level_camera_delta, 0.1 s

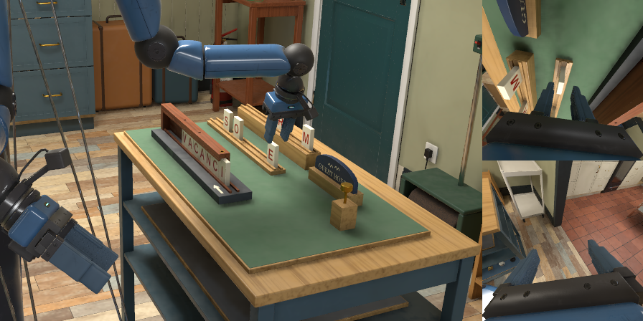R -163 497 818, 80 58 -11, 7 -28 -96, 94. L 114 607 1658, -14 94 30, -90 0 -43, 34. Base. Camera 720, 2 38 93, 100 -4 0

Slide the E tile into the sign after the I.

R499500500 L501503503500500500500 B500500500
